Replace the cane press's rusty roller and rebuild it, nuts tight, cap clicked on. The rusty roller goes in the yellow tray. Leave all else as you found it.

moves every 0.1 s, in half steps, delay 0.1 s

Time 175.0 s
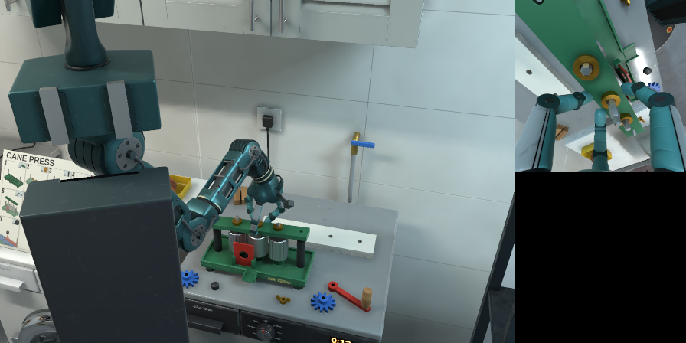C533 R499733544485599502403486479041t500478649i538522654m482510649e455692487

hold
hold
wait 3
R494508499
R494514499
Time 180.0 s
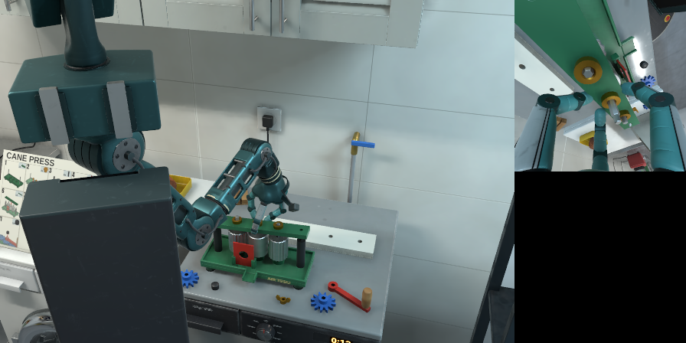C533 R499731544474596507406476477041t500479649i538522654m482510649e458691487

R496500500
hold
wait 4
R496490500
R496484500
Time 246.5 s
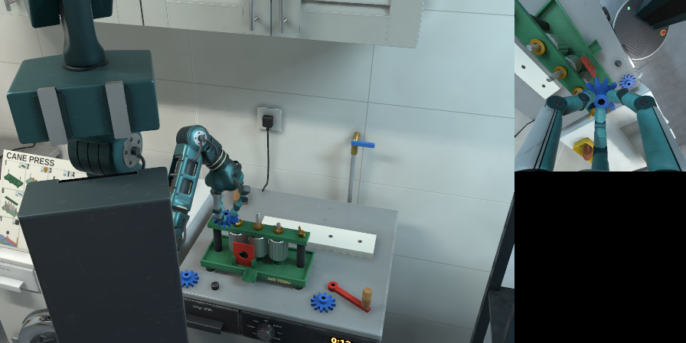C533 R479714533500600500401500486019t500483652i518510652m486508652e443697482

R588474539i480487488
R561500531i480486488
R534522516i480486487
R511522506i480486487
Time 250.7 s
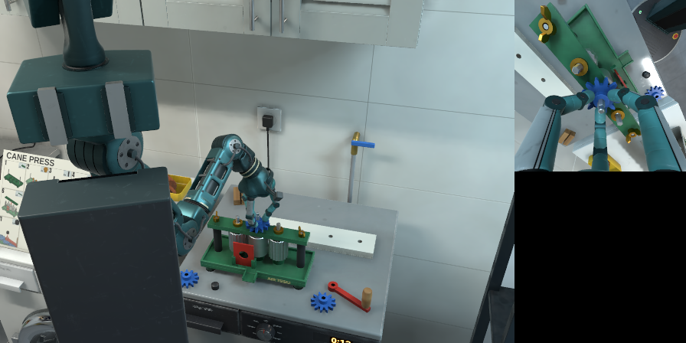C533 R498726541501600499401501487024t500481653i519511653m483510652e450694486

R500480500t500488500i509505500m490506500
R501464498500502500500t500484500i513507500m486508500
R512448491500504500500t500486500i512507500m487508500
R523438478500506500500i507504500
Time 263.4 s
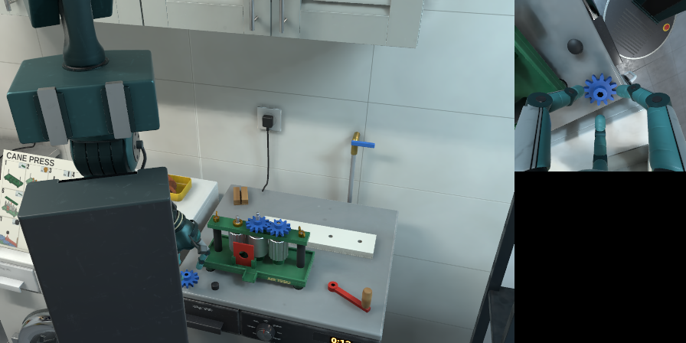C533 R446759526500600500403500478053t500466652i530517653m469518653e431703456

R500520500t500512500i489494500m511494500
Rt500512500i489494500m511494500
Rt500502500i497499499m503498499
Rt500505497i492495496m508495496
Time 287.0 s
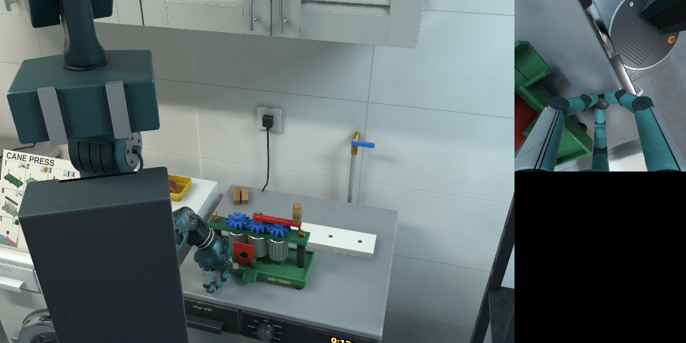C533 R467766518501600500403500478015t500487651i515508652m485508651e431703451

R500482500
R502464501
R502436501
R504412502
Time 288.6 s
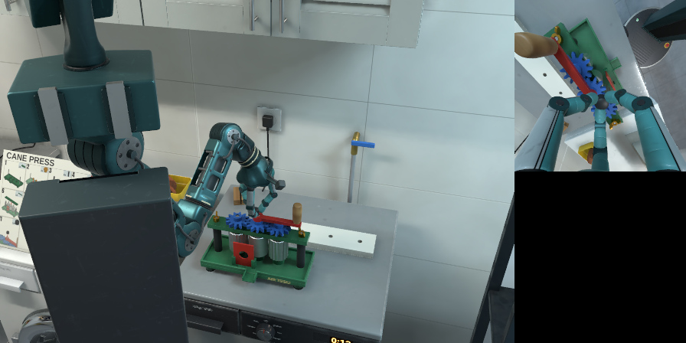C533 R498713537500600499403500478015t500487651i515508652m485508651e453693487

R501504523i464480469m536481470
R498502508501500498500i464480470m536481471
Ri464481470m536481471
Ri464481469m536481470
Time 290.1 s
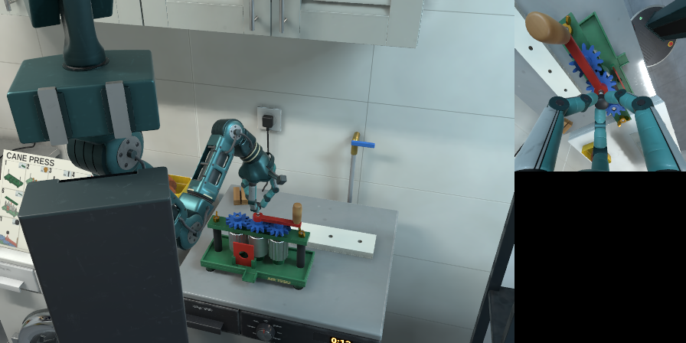C533 R498715541501600500403501478015t500487651i514508652m485508651e452692488

R501518498i463481469m536481470
R500518500i463481469m536482470
R500514500i463481469m536482470
R500512500i463481469m536482470
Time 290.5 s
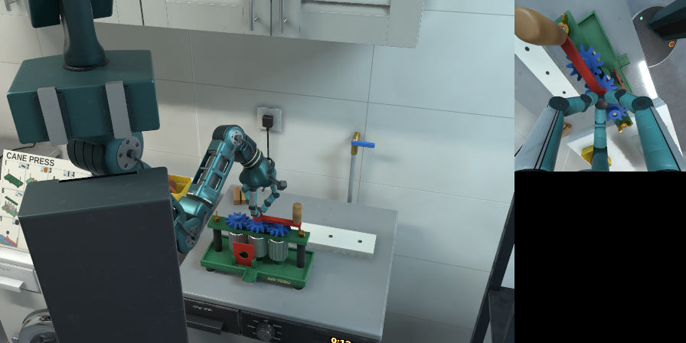C533 R498719540501600500403501478015t500487651i514508652m485508651e452693487

R501510498i463481469m536482470
R501510498i463481469m536482470
R501514498i463481469m536482470
R500516500i463482470m536482471
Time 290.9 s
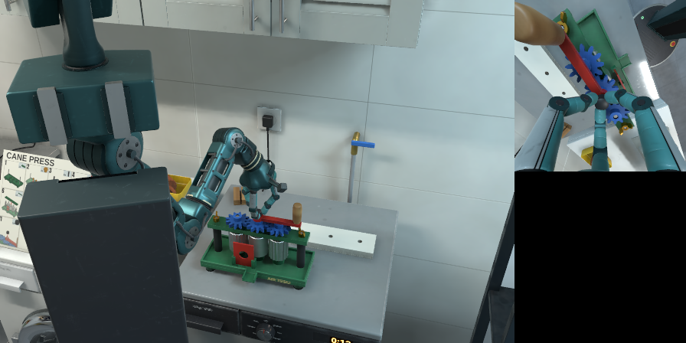C533 R499720540501600500403501478015t500487651i514508652m485508651e451694486

R500516500i463482470m536482471
Ri464482470m536482471
Ri464482470m536482471
Ri464482471m536482471
Ri464482471m536482471
R498510499i464482471m536482471
R498504499i464482471m536482471
R500498500i464482471m536482471
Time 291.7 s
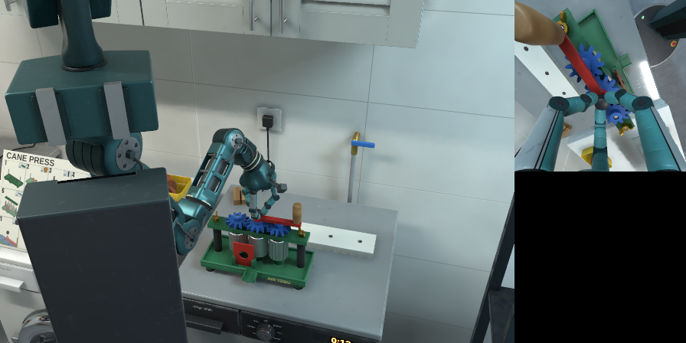C533 R499720540501600500403501478014t500487651i514508651m485508651e451694486

R500492500i463482471m536482471
R498492499i463482470m536482471
Ri463482470m536482471
Ri463482469m536482470
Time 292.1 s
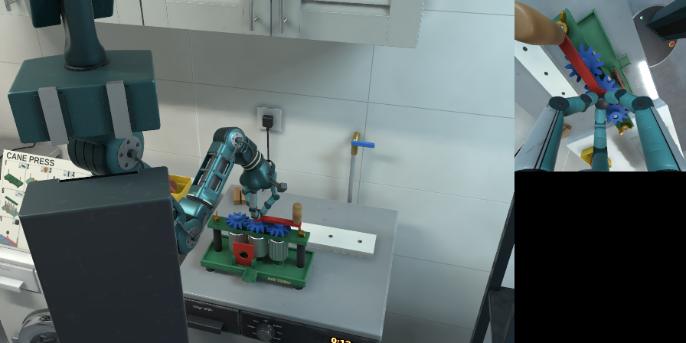C533 R498720540501600499403500478015t500487651i515508652m486508651e451694486

Ri463482469m536482470
Ri463482469m536482470
Rt500522487i469485477m531485478
Rt500509496i487494494m513494494
R500496500t500499500i500500501m500500501
Rt500499500i501500500m499500500
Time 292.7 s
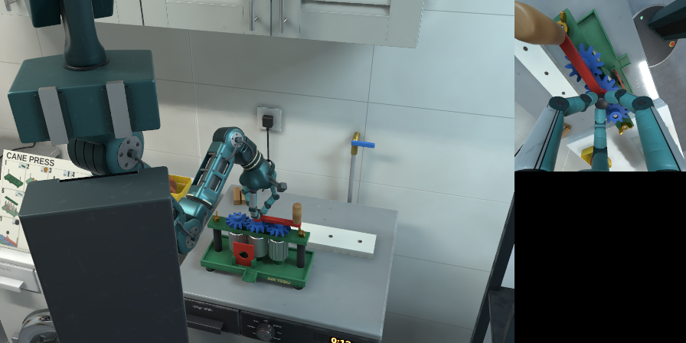C533 R498720540501600500403501478016t500486652i515509652m485509652e451694486

R499500497t500499499i501501499m499501499
R499502497t500499499i501501499m499501499
Rt500494499i504502499m497502499
R500488500t500486500i509505500m490506500
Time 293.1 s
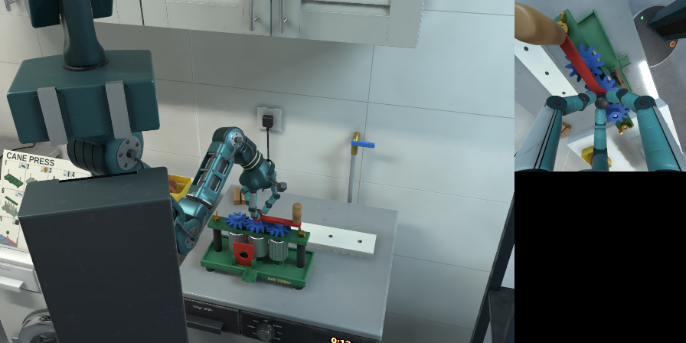C533 R498720540501600500403501478022t500483651i518510652m482510652e451694486

R499472497t500482501i513508500m486508500
R491464484503500499500t500483501i513508501m486508501
R480468466506500497500m492505501
R461476438514500492500m496502500
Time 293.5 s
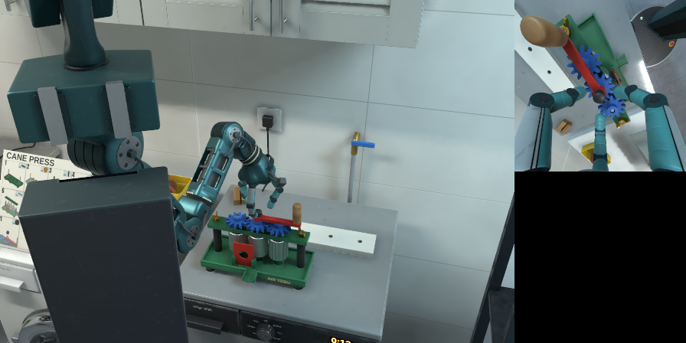C533 R497714538502600501403502478054t500464652i530517652m469518652e452693487

R447482414520500488500i502501500
R437490398525500488500
R439494398525500488500
R452496421516500491500
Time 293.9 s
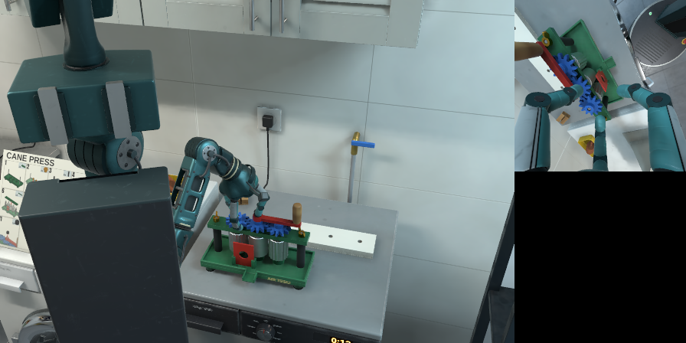C533 R487711521510598516403513479060t500462652i533519653m467519652e442701470

R469498449507500495500
R485500478503500499500
hold
hold
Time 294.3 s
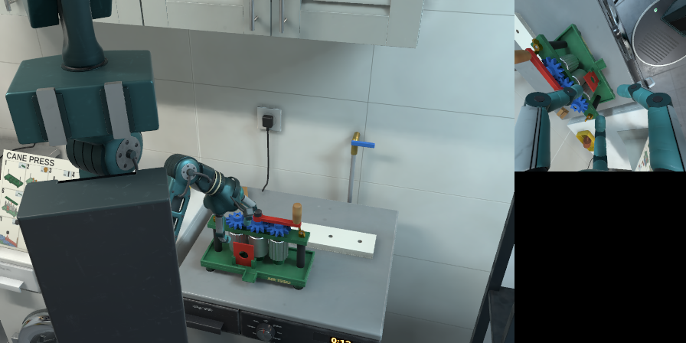C533 R481710512513597522404518480060t500462652i533519653m467519652e433703454

hold
hold
hold
hold
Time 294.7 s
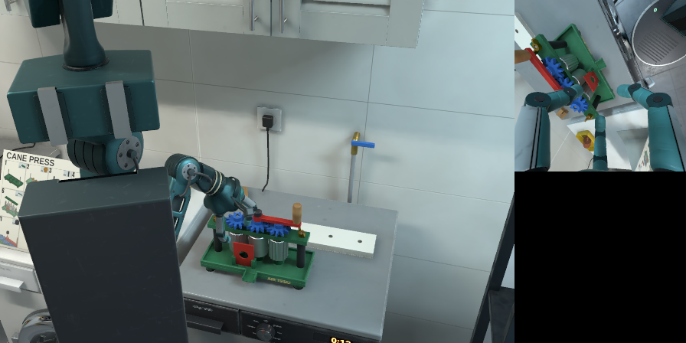C533 R481710512513597522404518480060t500462652i533519653m467519652e433703455

hold
R502500501
hold
R501500498
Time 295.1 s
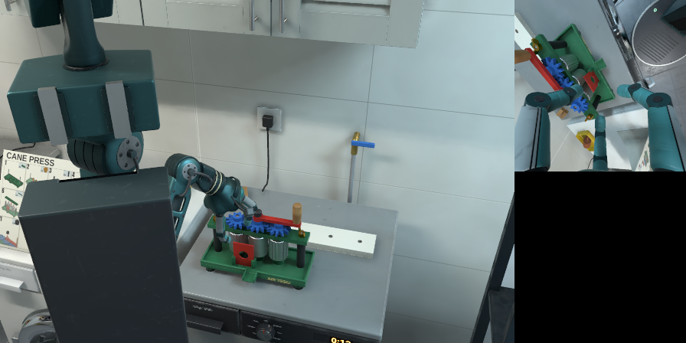C533 R482710512513597522404517480060t500462652i533519653m467519652e433703455

hold
hold
hold
hold
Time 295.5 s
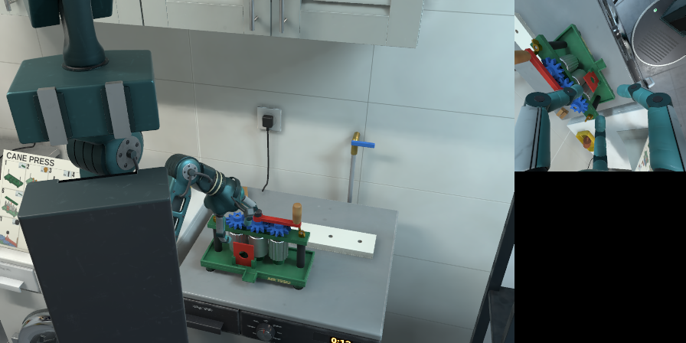C533 R482710512513597522404518480060t500462652i533519653m467519652e433703455

hold
hold
hold
hold
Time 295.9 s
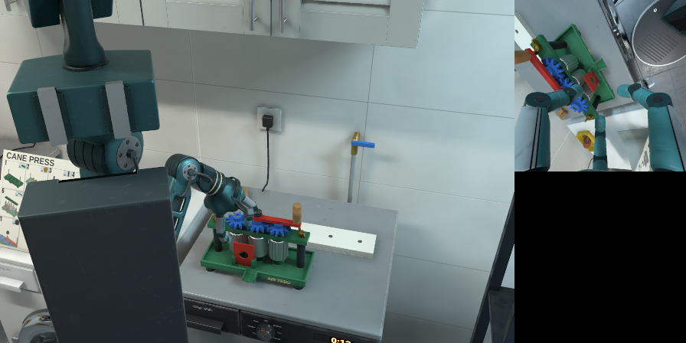C533 R482710512513597522404518480060t500462652i533519653m467519652e433703455

done
